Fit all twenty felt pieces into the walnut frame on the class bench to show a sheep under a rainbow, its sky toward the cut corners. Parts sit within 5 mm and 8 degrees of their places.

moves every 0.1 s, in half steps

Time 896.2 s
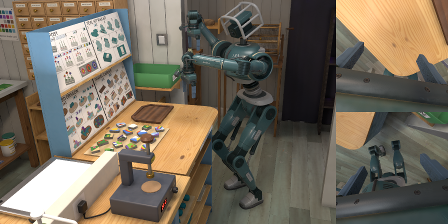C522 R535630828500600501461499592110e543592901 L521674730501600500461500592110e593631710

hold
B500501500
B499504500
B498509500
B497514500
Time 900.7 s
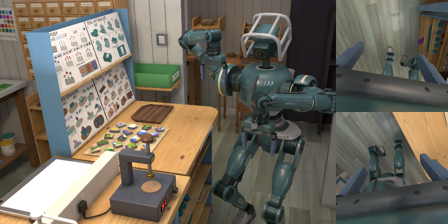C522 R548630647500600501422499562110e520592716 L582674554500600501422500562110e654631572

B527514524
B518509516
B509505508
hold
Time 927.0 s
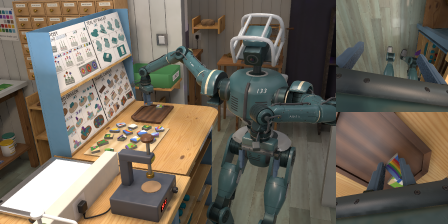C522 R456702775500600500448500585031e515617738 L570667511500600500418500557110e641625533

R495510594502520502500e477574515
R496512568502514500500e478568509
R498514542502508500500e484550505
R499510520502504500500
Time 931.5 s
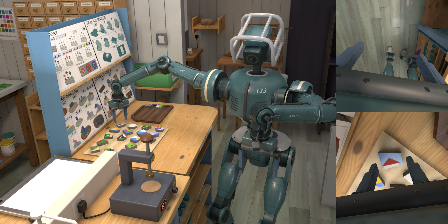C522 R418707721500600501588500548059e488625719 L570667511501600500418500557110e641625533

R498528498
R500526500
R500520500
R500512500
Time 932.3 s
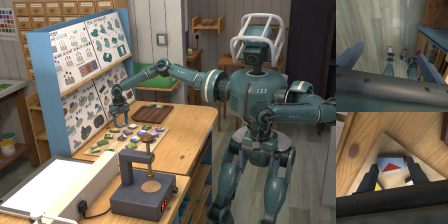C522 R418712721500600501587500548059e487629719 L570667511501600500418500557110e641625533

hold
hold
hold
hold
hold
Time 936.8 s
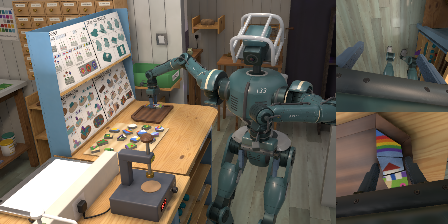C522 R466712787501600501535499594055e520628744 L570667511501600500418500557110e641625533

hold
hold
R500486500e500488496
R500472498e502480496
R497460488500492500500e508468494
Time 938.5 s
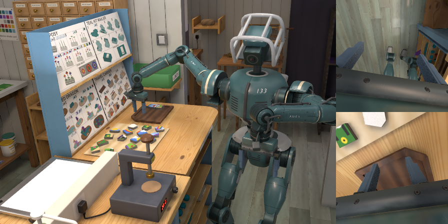C522 R445700732499600501412499547055e514616737 L570667511501600500418500557110e641625533

R462506398500424500500
R462508398500424500500
R462508396500424500500
R467510404500430500500
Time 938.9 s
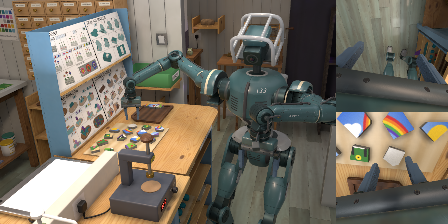C522 R436701710499600502400499492055e503623733 L570667511501600500418500557110e641625533

R472512417500440500500
R479516441500458500500
R486518465498474500500
R493510484498488500500
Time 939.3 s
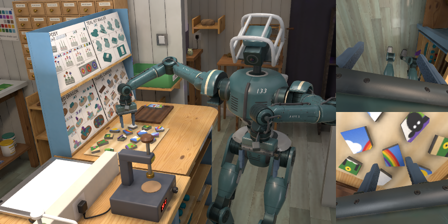C522 R431705696499600501409500458055e495629728 L570667511501600500418500557110e641625533

hold
R500500500
hold
R500502500
R502512502
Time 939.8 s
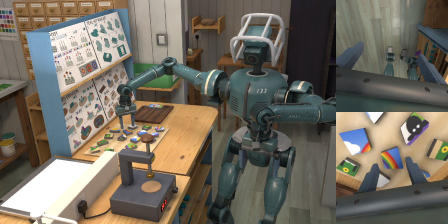C522 R431705695499600501410500457055e495629728 L570667511501600500418500557110e641625533

R502524502
R500530502
R500530500
R500524500
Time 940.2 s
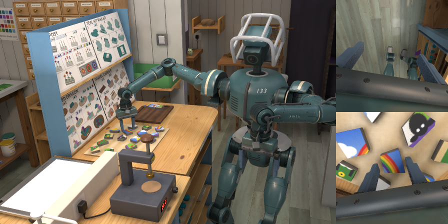C522 R431711696499600501410500457055e494630727 L570667511501600500418500557110e641625533

R500514500
R500506500
hold
R500500500502500500483
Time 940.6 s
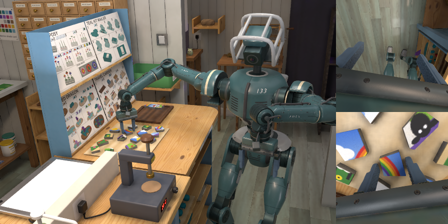C522 R431713696499600501410500457055e493631727 L570667511501600500418500557110e641625533

hold
hold
hold
hold
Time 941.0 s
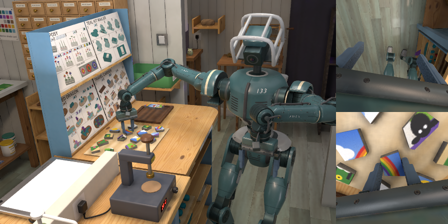C522 R431713696499600502410500457040e493631727 L570667511501600500418500557110e641625533

hold
R500488500
R500474502500500500497
R503454512500504500500
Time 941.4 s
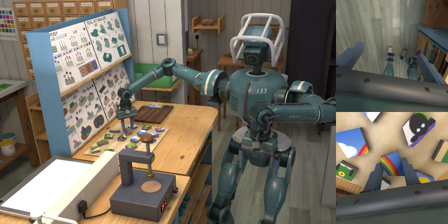C522 R431709696499600502409500457039e494630727 L570667511501600500418500557110e641625533

R506444528498508500500
R511456553498516500500
R518474577500522498500
R521486597500528498500
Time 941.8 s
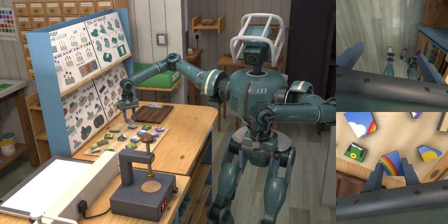C522 R435701709500600501405500470039e501625732 L570667511501600500418500557110e641625533

R522490607500530500500
R524492611500532500500
R524496609500532500500
R524498611502532500500
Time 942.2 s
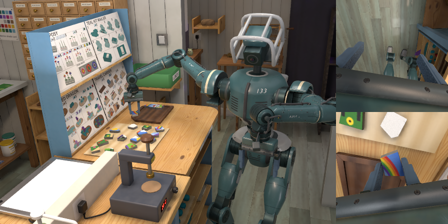C522 R439699730500600501400500491039e510621737 L570667511500600500418500557110e641625533

R524500611502532500500
R524502611500532500500
R524504611500532500500
R522508611500532500500
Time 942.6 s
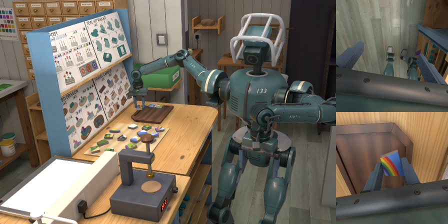C522 R446700758500600501402500518039e515622740 L570667511500600500418500557110e641625533

R522510609500532500500
R521512599502528500500
R519514587502524498500
R511516563500518500500
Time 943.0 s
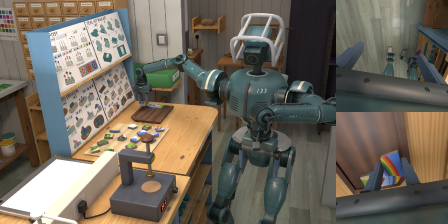C522 R450703778500600500407500538039e513629741 L570667511500600500418500557110e641625533

R506518538500512500500
R503512518502506500500
hold
hold
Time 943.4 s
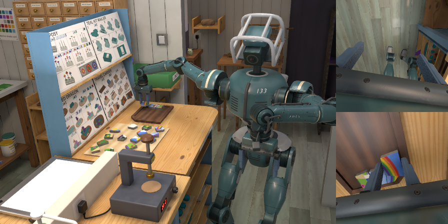C522 R451705781500600501409500541039e512633741 L570667511501600500418500557110e641625533

hold
R502506496
R502514494
R500516496500502500500
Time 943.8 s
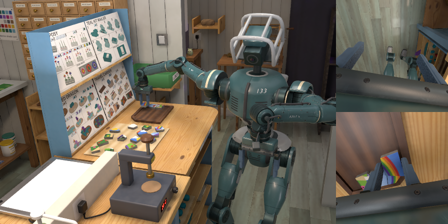C522 R451706781500600501409500541039e512633742 L570667511501600500418500557110e641625533

R500516498
R500518500e494502496
R500518500
R498516504
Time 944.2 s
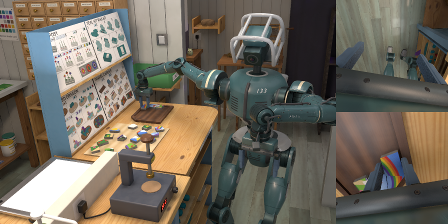C522 R451710781500600501409500542039e511634741 L570667511501600500418500557110e641624533

R498512504
R500508502
R500506500500500500510
hold
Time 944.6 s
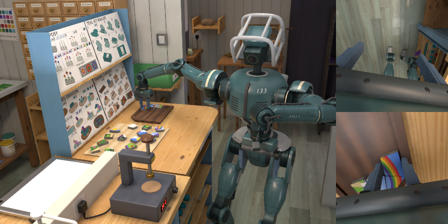C522 R451712781500600501409500542039e510636741 L570667511501600500418500557110e641625533

hold
hold
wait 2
R500486500
R502472498
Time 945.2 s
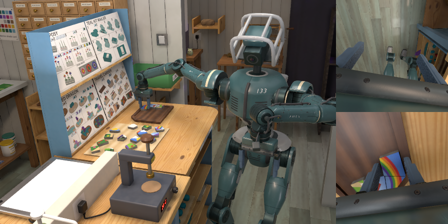C522 R451711781500600501409500542049e510635741 L570667511501600500418500557110e641625533

R503460488500502500500
R500456472500506500506
R501466444500512500500
R500480418500518500500
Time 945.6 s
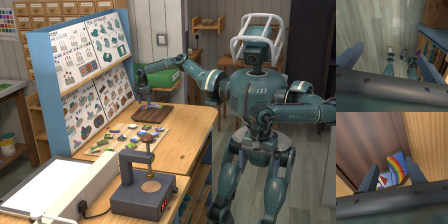C522 R451703775500600501411499546055e515627742 L570667511501600500418500557110e641625533

R500488398500524500500e518442491
R502490386500526500500
R502492380498526498500
R500494382498526500500
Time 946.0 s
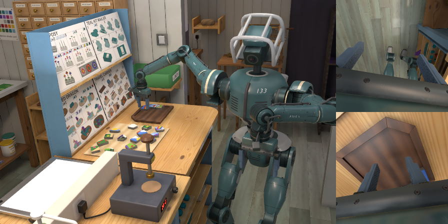C522 R451700751500600502421499562055e518615739 L570667511501600500418500557110e641624533

R502498384498526500500
R502500382498526500500
R500502382498526500500e474472469
R500506382498528498500
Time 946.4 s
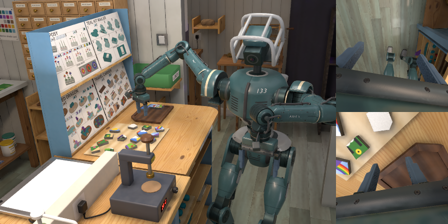C522 R450700725499600501435499576055e514608733 L570667511501600500418500557110e641625533

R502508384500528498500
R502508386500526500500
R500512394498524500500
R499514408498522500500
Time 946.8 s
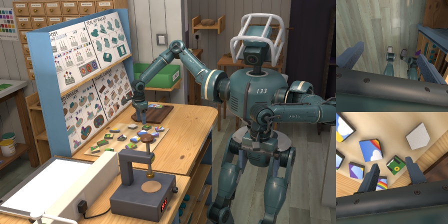C522 R450702700500600502451499587055e506606726 L570667511501600500418500557110e641625533

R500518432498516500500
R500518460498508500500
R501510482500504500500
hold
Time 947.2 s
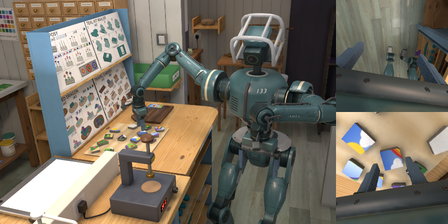C522 R450705690500600501458499591055e501608723 L570667511501600500418500557110e641625533

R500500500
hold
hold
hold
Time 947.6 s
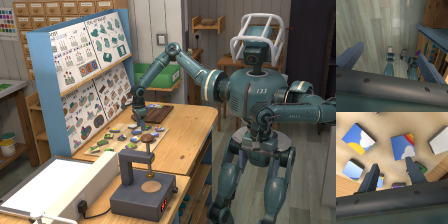C522 R450705690500600501458499591055e501608723 L570667511501600500418500557110e641625533

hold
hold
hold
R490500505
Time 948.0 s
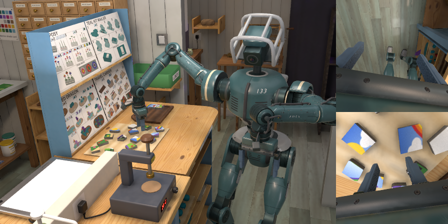C522 R450705690500600501458499591055e501608723 L570667511501600500418500557110e641625533

R477500511
R455500522498502500500
R441500529
R449500525
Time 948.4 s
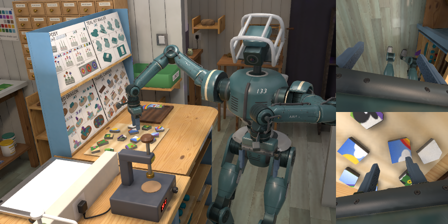C522 R442705694500600500459500591055e498612724 L570667511501600500418500557110e641625533

R469500516
R486500509502500502500
hold
hold
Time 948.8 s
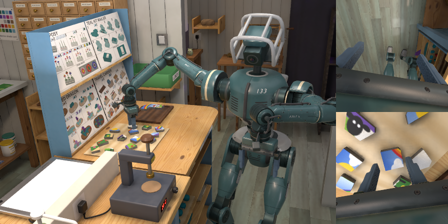C522 R437705696500600501459499591055e497614723 L570667511501600500418500557110e641625533

R500510500
R500522500500502500500
R500530500
R500530500
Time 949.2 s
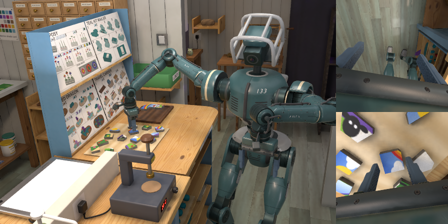C522 R437709696500600501460499592055e495616723 L570667511501600500418500557110e641625533

R500522500
R500512500
R500506500
hold
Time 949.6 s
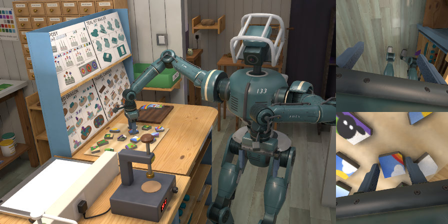C522 R437712696500600501460499592055e494618723 L570667511501600500418500557110e641625533

hold
R500500500500500500485
hold
hold
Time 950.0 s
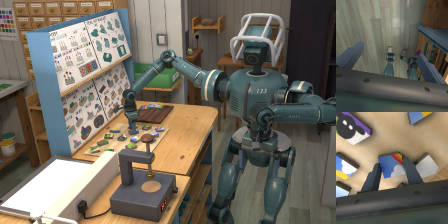C522 R437713697500600501460499592046e494618723 L570667511501600500418500557110e641625533

hold
hold
hold
R500488500
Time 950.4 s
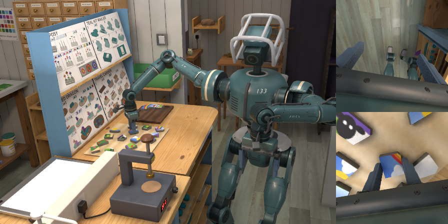C522 R437712697500600501460499592042e494618723 L570667511501600500418500557110e641625533

R500474502500500500497
R501454510500508500500e516472501
R503444520500518500500
R504456540500536500500
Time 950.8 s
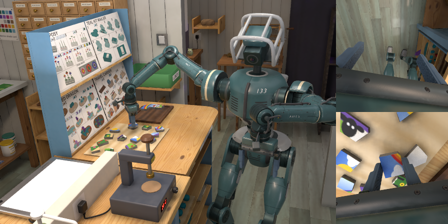C522 R438702700499600501469499595041e498612723 L570667511501600500418500557110e641625533

R507478558500552500500
R508488574500564500500
R508490582502570500500
R511492584502574500500
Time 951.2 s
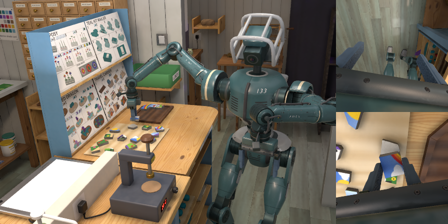C522 R440700716499600502518498598041e503607725 L570667511501600500418500557110e641625533

R511496584500574500500
R511496584500574500500e510488499
R511498584500574500500
R511500584502574500500
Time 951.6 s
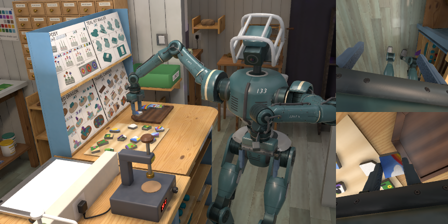C522 R442699734500600502568499573041e506605725 L570667511501600500418500557110e641625533

R509502584502574500500e507514516
R509504584500572500500e509526526
R511506584500574500500e507530526
R511508584500574500500e507534526
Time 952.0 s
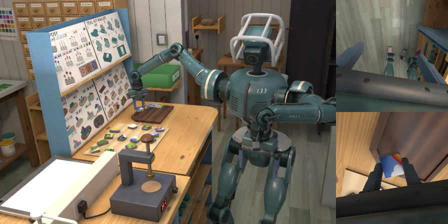C522 R445700753500600501597499525041e507610730 L570667511500600500418500557110e641625533

R508510582500572500500e507542528
R508512576502566500500e503540522
R508512566502558500500e501538518
R504514546500542502500e499534516
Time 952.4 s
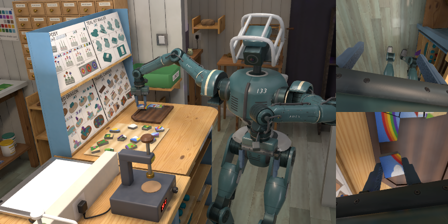C522 R447702768500600501598500479041e508619735 L570667511501600500418500557110e641625533

R502516530500526502500e498524508
R501512514502512500500
hold
hold
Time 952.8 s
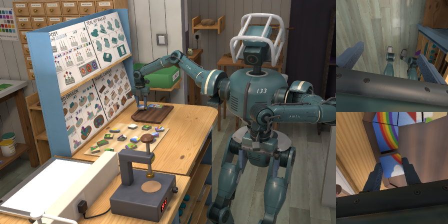C522 R447704771500600502596500471041e507622736 L570667511501600500418500557110e641625533

R502506498
R502514498
R502516498
R500516498
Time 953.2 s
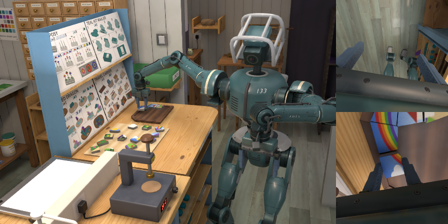C522 R447707770500600502596500471041e507623736 L570667511501600500418500557110e641625533

R500516498
R500518500
R500516502
R498512502
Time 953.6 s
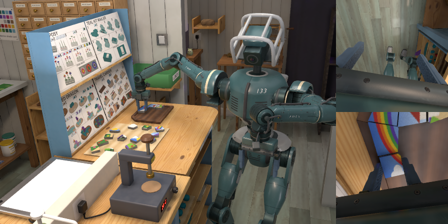C522 R447710770500600502596500471041e507625736 L570667511501600500418500557110e641625533

R498508502
R500506502500502500510
R500504500
hold
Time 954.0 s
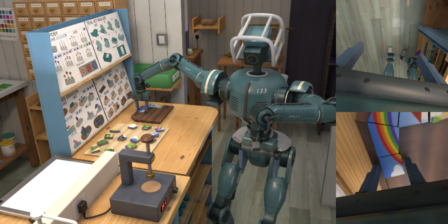C522 R447712771500600502595500470051e506626736 L570667511501600500418500557110e641625533

hold
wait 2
R500486500
R500472498
R505458490500496500500
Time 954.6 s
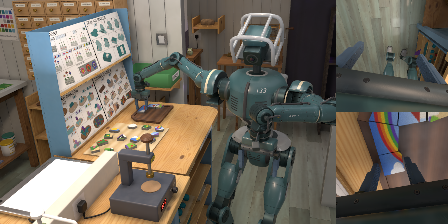C522 R447709770500600502595500470051e507624736 L570667511501600500418500557110e641625533

R513454475500494500505
R521464453500488500500
R530478428500482500500
R537486410500478500500
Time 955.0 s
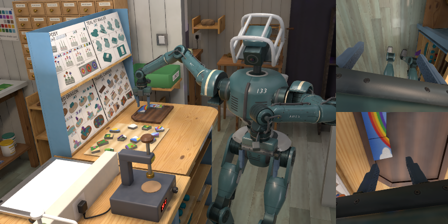C522 R450702763500600502597501477056e514613736 L570667511501600500418500557110e641625533

R541490400498478500500
R543492398498476500500
R544496395498476500500e523452477
R544500395500476498500e515456473
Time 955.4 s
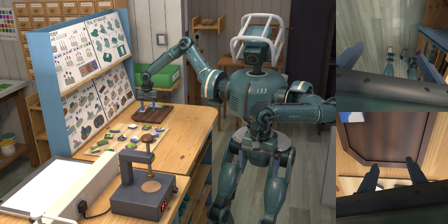C522 R460699738499600502600501497056e521601732 L570667511501600500418500557110e641625533

R544502395500476498500e509464477
R542506396498476500500e505470478
R543508398498476500500
R539512406498478498500
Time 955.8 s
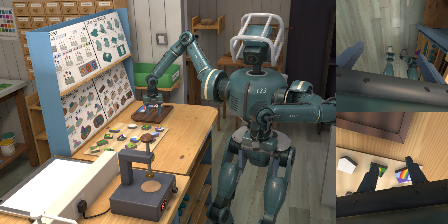C522 R469701715499600502599501515056e522594726 L570667511501600500418500557110e641625533

R534514418498480498500
R525520441498486500500
R516520463500492500500
R509512483
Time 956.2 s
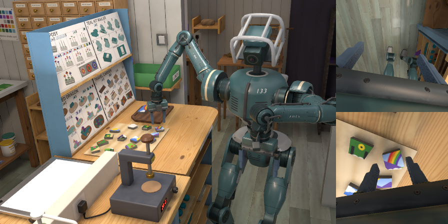C522 R475704702499600502597500526056e517592722 L570667511501600500418500557110e641625533

R502504494
hold
hold
R502512500
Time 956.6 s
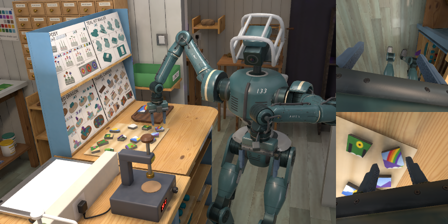C522 R475705701499600501597501526056e517592722 L570667511501600500418500557110e641625533

R502524500500498500500
R500530500
R498530500
R500522500
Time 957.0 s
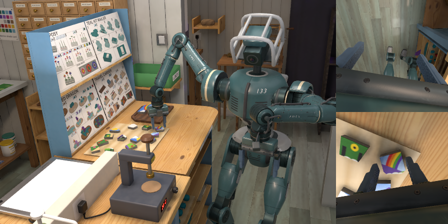C522 R475711701499600501596500527056e512594721 L570667511501600500418500557110e641625533

R500512500
hold
R500502502
R500500502500500500485
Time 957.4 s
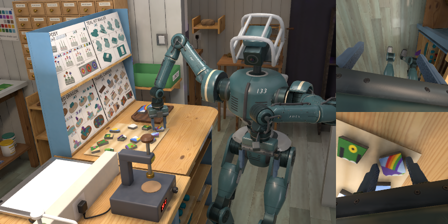C522 R475713701499600501596500527056e511595721 L570667511501600500418500557110e641625533

R500500500
hold
hold
hold
